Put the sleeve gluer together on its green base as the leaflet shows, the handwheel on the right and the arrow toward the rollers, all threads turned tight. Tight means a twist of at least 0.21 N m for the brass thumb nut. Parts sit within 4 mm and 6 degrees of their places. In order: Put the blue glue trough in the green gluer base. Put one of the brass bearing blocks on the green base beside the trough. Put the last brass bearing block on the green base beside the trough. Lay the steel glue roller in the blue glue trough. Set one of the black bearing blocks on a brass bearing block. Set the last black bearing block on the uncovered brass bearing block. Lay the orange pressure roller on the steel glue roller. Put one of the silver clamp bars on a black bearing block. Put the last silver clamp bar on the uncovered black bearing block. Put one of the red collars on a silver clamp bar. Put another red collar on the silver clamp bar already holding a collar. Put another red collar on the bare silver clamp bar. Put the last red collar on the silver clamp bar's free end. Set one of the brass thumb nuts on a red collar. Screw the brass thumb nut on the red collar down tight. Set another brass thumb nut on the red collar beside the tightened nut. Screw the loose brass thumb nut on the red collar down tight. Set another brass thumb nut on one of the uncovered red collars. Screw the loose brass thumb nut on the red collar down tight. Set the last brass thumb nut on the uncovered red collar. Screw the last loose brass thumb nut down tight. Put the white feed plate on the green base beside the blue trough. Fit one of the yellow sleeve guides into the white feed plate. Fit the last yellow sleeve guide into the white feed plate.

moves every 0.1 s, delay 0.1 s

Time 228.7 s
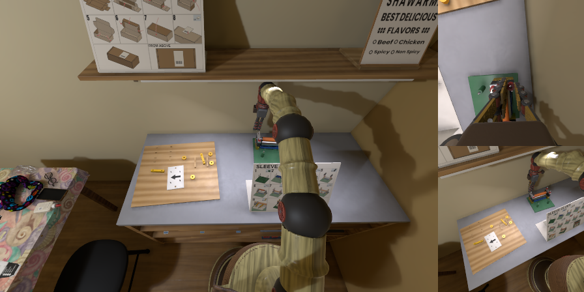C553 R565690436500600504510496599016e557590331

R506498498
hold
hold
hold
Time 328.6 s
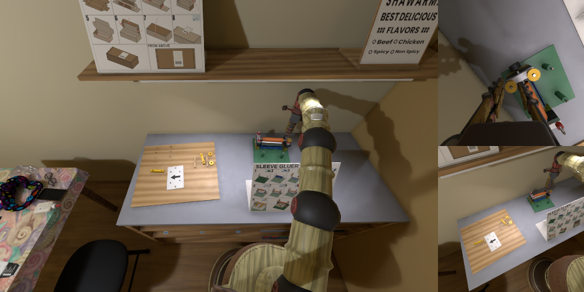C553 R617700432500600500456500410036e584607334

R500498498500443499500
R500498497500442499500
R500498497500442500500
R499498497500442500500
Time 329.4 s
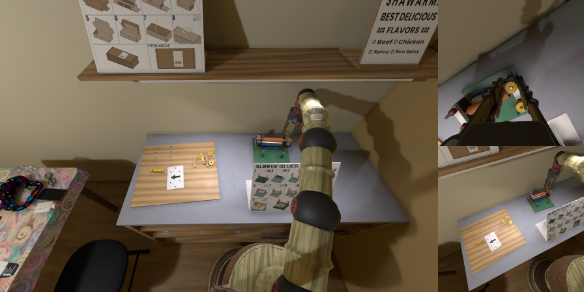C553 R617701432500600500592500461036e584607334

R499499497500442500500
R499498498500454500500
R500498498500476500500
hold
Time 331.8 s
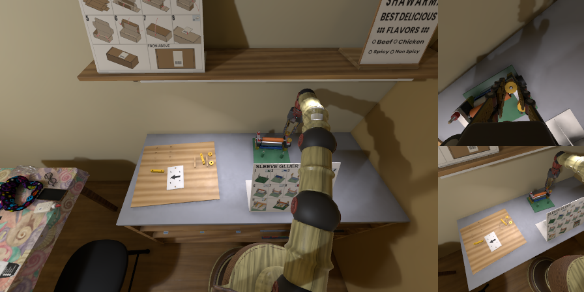C553 R617700432500600500578500438027e584607334

R499499498501553501500
R499499498501548501500
R499498498501539501500
R499498498501532500500
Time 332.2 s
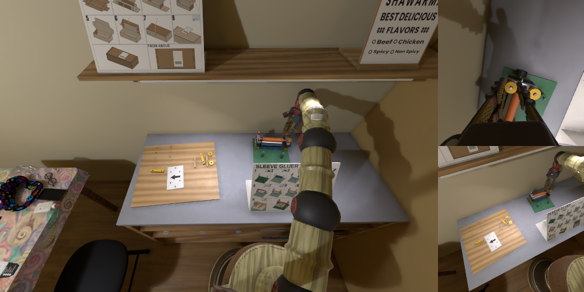C553 R617701432500600500517500402027e584607334

R499498498500530500500
R499498498500524500500
hold
hold
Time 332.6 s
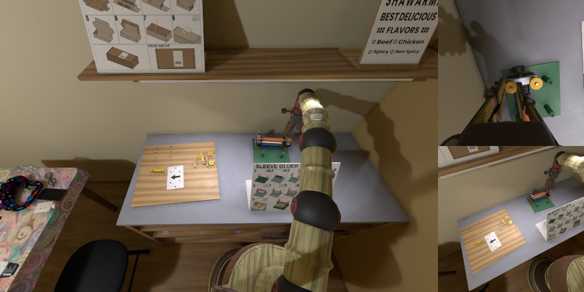C553 R617701432500600500477500403027e584607334

hold
R499498498500509500500
R499498498501516500500
R499498498501514500500
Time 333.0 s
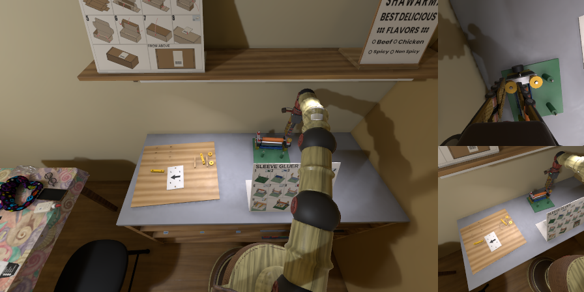C553 R617701432500600500471500404027e584607334

hold
hold
hold
R499498498500502501511
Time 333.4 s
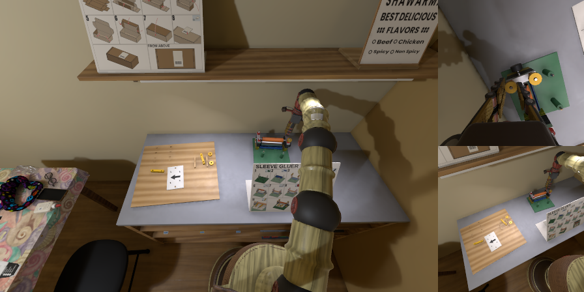C553 R617701432500600500461500408027e584606334

hold
hold
R499498498500501500500
hold
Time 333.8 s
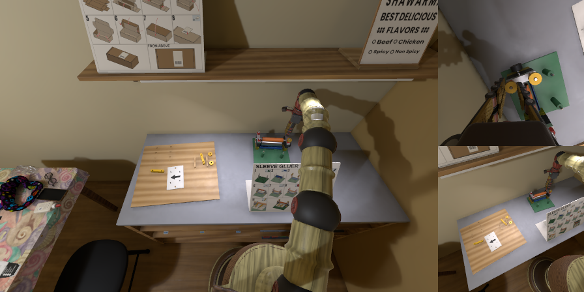C553 R617701432500600500460500408027e584607334

R499498498
hold
hold
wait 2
R500487497
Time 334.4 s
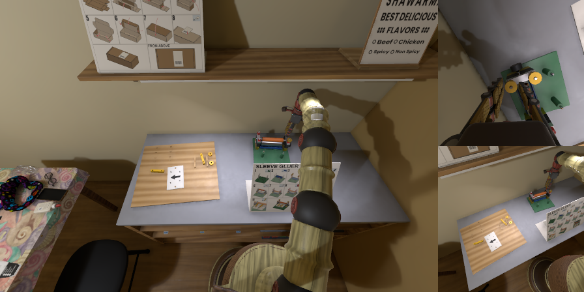C553 R617701432500600500460500409038e584607334

R499477496
R495471495500497500500
R489477493500492500509
R480485491500484500500
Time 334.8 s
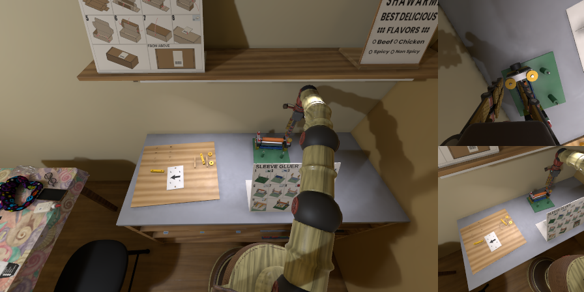C553 R616694431500600500461500408038e583603332

R472492489500476500500
R464497486500470500500
R459497485500466500500
R457497484500465500500
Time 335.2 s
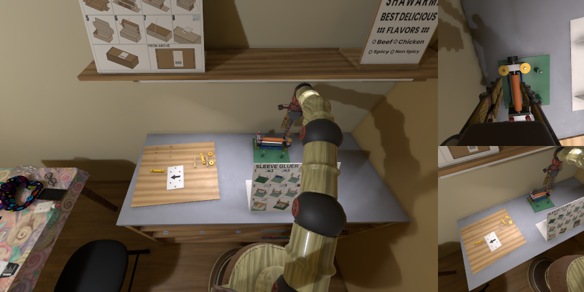C553 R606690428500600500490500400047e578592329

R457498484500464500500
R458499484500464500500
R458499484500464500500
R458498485500465500500
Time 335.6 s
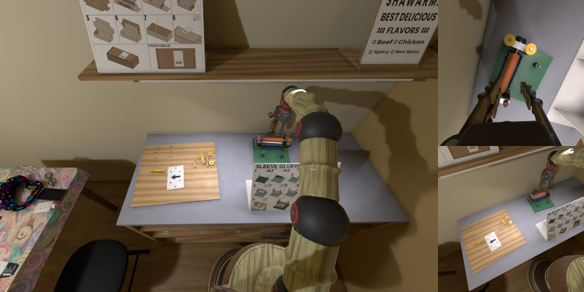C553 R589690422500600500540500408047e569581325

R459498484499465500500
R458498484499465500500
R458498484500464500500
R458498485500464500500
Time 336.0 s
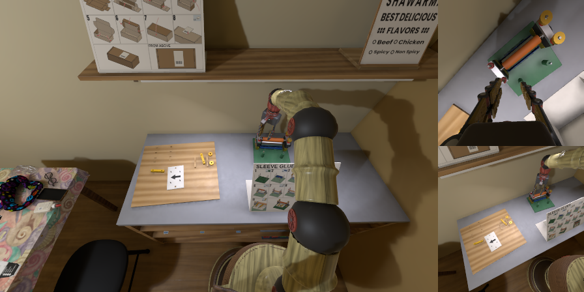C553 R571690417500600500579500439047e560574321

R459498485500465500500
R458499484499465500500
R459499485500464501500
R459500484500464501500
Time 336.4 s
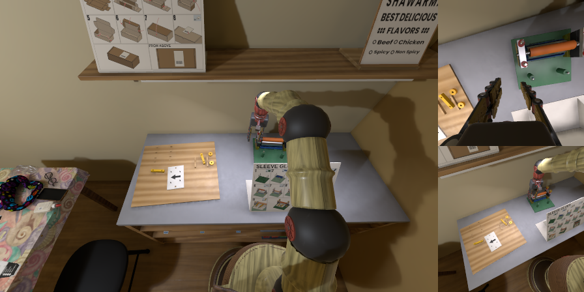C553 R554690411501600500599499485047e552570317

R460502485500465500500
R459504485500465500500
R460506485500464500500
R461509485500464500500
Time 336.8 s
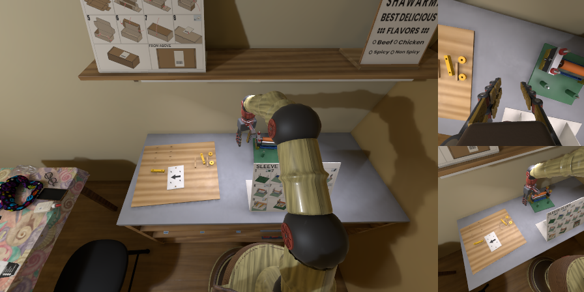C553 R537691406500600500594500535047e544567314

R461510486500465500500
R461512486500465500500
R462513486500464500500
R463516486500464500500
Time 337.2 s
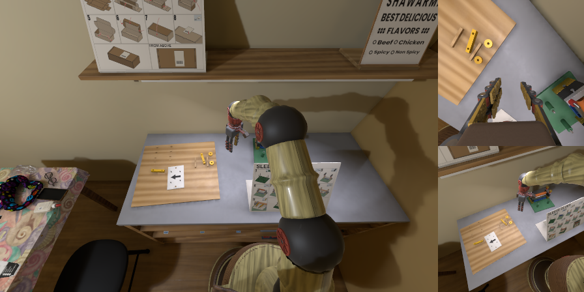C553 R521696401501600500565499576047e537567313

R464518486500465501500
R465518486500466501500
R467517487500468500500
R471515489500472500500
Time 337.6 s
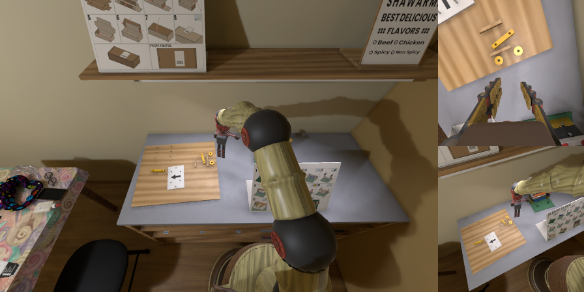C553 R506704395500600500520500598047e529570313

R475513490500476500500
R480510493500480501500
R484508493500483501500
R489505495500488501500
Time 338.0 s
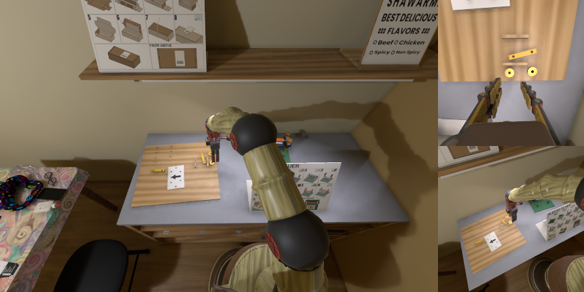C553 R496710392501600500484500599047e523574313

R492502496501493500500
R496500497501497500500
hold
R501498499
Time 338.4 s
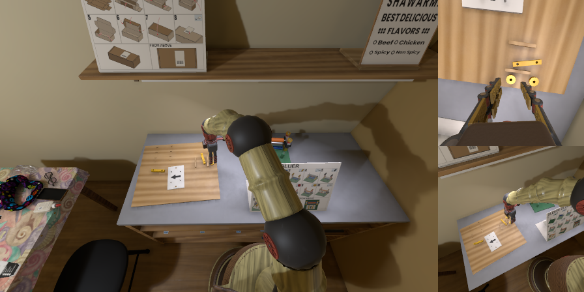C553 R492712390500600500472500596047e521575313

hold
hold
hold
R501498499
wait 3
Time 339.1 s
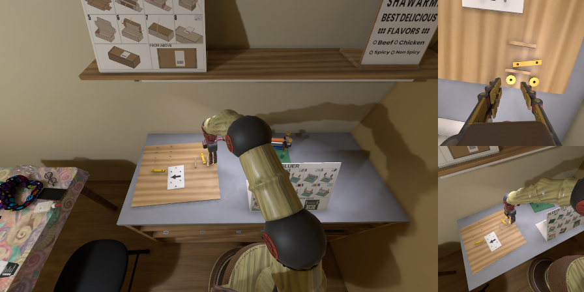C553 R492712391500600500472500596047e521575313

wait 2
R499508499500499500500
R498518499
R498525499
R500523500
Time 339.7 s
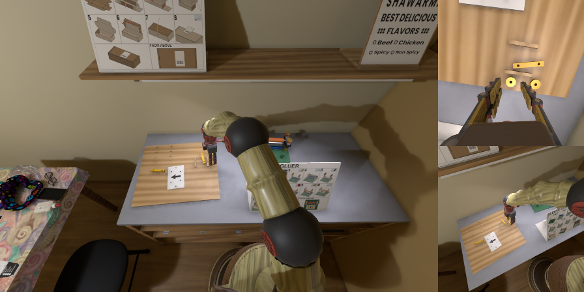C553 R491718391500600500472500596047e520577315

R501517499
R501511498
R501504498
hold
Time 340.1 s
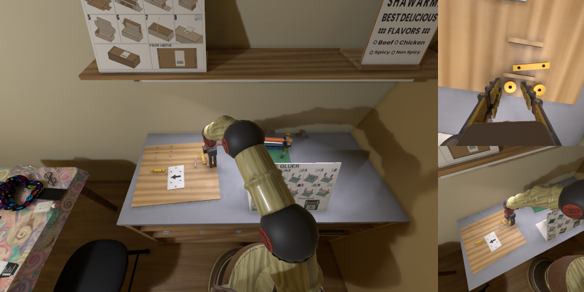C553 R491725391500600500472500596047e519582317

R501498499
R500498499500500500460
R500498499500500500460
R501498499500500500460
R501498499
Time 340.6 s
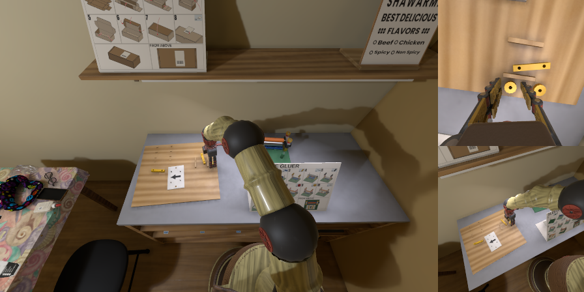C553 R491725391500600500472500596047e519583318

hold
R501498498500500500460
R501498498500500500461
hold
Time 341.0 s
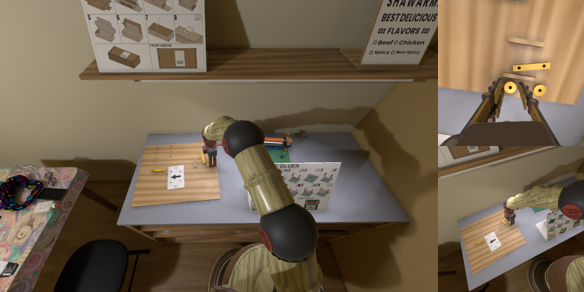C553 R491725391500600500472500596031e519583318

hold
hold
hold
hold
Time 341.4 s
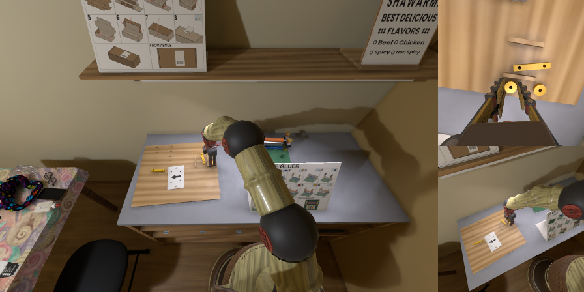C553 R491725391500600500472500596028e519583318

R500486499
R501474499
R501461500
R503459499
R509461502500498500500
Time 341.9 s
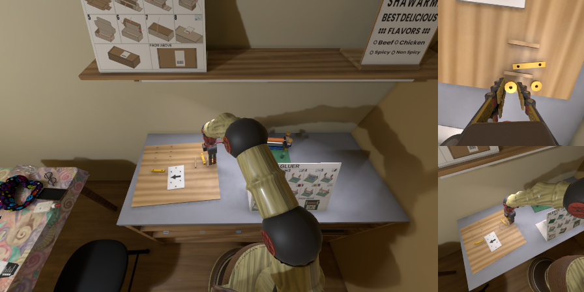C553 R491717391500600500472500596028e520578315

R517467505500494500500
R528474509499490500500
R537477513500488500500
R545478515500485500500
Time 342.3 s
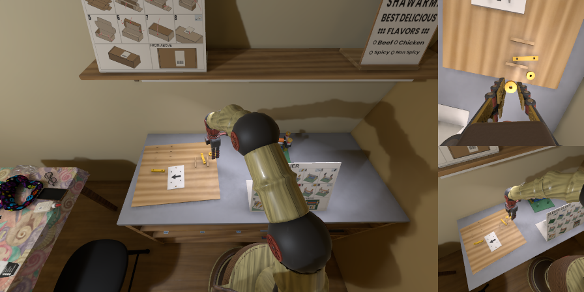C553 R497704393500600500464500593028e525570312

R549476516500483500500
R551476516500483499500
R551479517501483499500
R552483517501482499500
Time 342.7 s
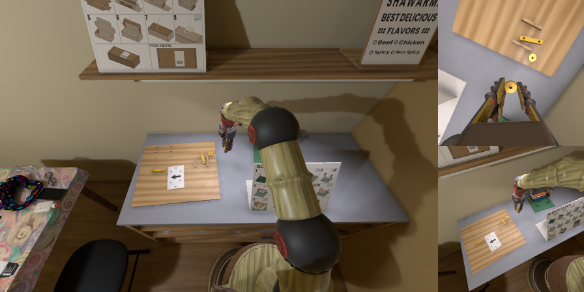C553 R516695400499600500445500583028e535567312

R553486517500482499500
R554489518500483499500
R553491518500484499500
R551494517501484499500
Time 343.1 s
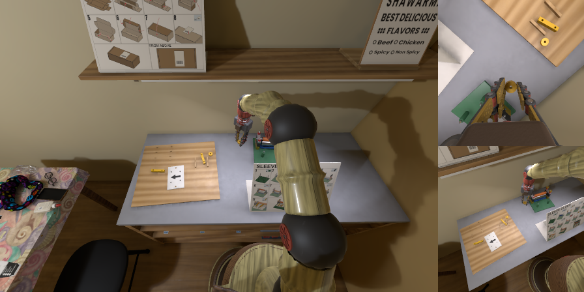C553 R537690407500600500426500567028e545568315

R548495515501485499500
R543498513500487500500
R537498512500489500500
R530498509500491499500
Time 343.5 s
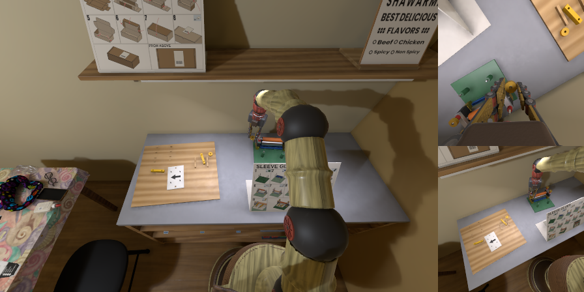C553 R556689414499600500413500550028e553571319

R524498507501492499500
R518498504501495500500
R512498503501497500500
R507498501
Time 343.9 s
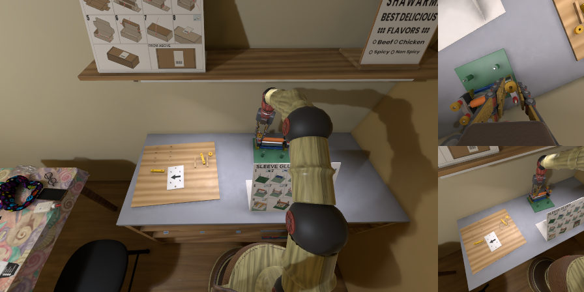C553 R566689418500600500408500540028e558574321

R503498500500499499500
hold
hold
hold
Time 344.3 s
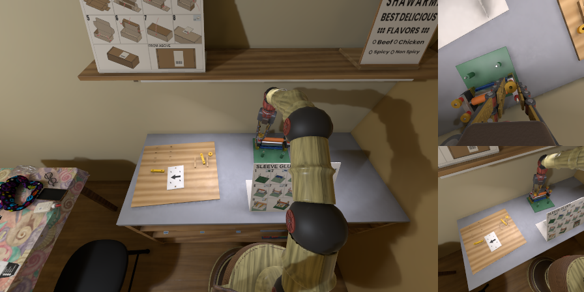C553 R568689418500600500408500538028e559575321

hold
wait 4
R503504503500500501500
R505510508
R505512507
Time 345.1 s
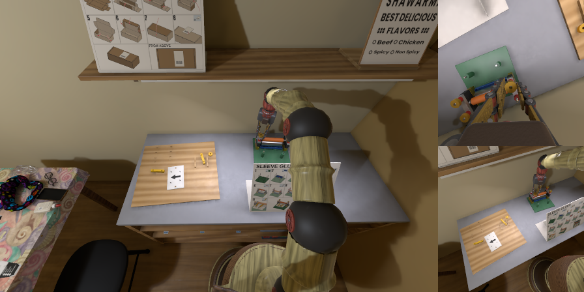C553 R568690420500600500408500538028e559576322

R502509503500500500500
R500506498
R500506497
R501506498
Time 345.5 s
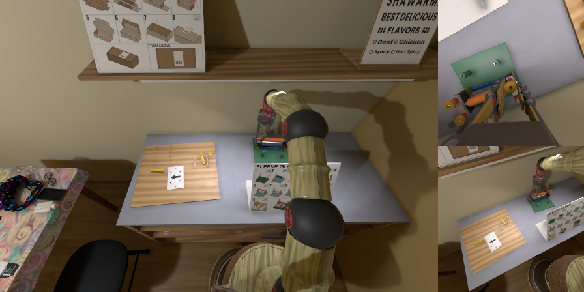C553 R569695421500600499408500538028e560580324

R501505499
R501504498
hold
hold
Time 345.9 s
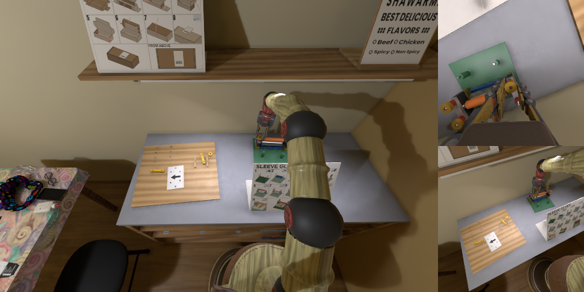C553 R569697421500600499408500538028e560581325

hold
hold
R500500498
R500502498
R500504498
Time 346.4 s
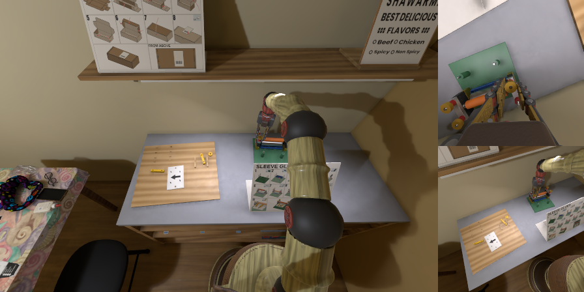C553 R569698421500600500408500538028e560581325

R500503498
R500502498
hold
hold
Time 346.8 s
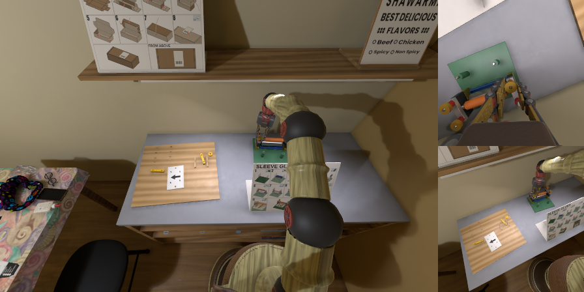C553 R569698421500600500408500538028e560582326

R500501498499523500500
R500501498499546501500
R500501498500558501500
R500501497500559500500
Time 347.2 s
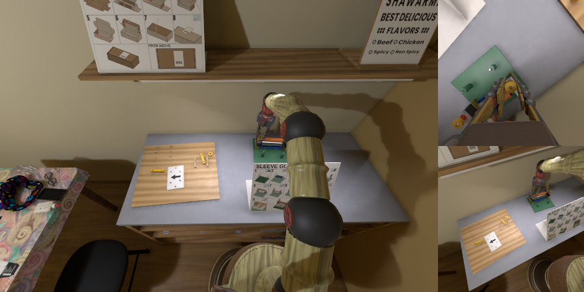C553 R569698421500600499430500571027e560582326

R500501497500559500500
R500501497500559501500
R500501497500559501500
R500501497500559501500
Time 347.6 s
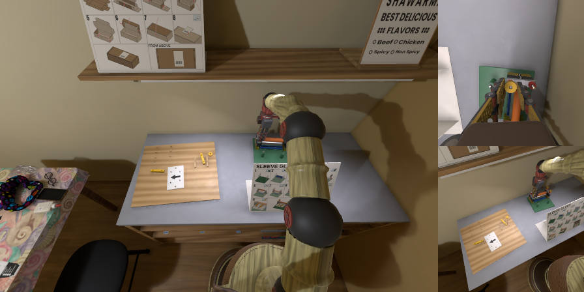C553 R569698421500600500504500600027e559582326

R500501497500559501500
R500501497500559501500
R499501496500559501500
R499501496500560501500
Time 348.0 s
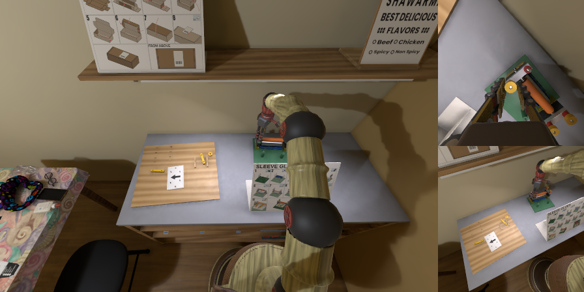C553 R569699421500600500576500565027e559582326

R499501497500560501500
R499501497499559501500
R499501497499559501500
R499501497500559501500
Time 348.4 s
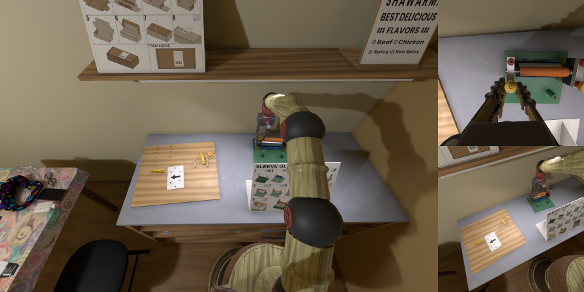C553 R569699421500600500599499488027e559582326

R499501497500559501500
R498501497500559501500
R498501497500559501500
R498501497500559501500
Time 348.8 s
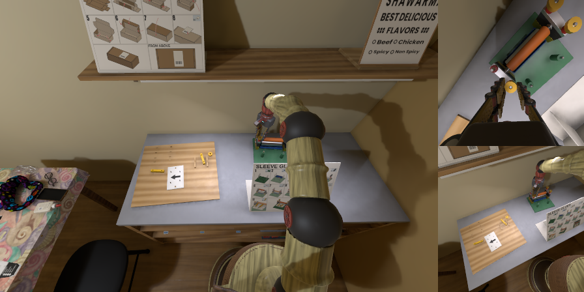C553 R569699421501600499559499419027e559582326

R499501498500559502500
R499500498500559501500
R499500498500559501500
R499500498500559501500
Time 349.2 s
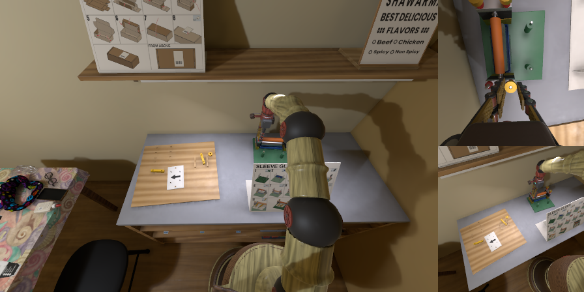C553 R569699421500600499481499402027e559583326

R499500498500560501500
R499500498500560501500
R499500498500559500500
R499500498500555500500
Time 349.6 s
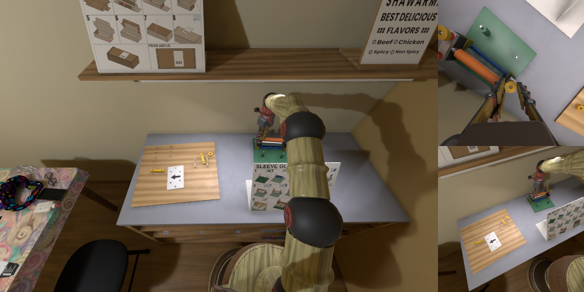C553 R569699421500600499415499448027e559582326

R500500498500536500500
R500500498500515501500
hold
R500500498500501500500
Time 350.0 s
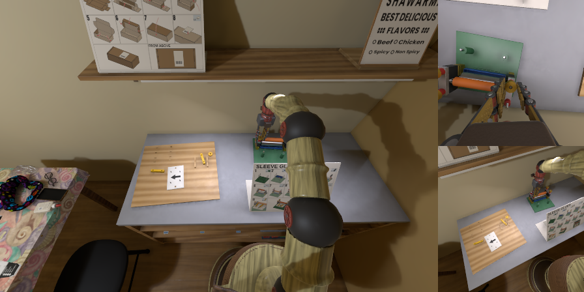C553 R569699421500600499401500487027e560582326

hold
hold
R500500498500500500510
R500500498500500501509
hold
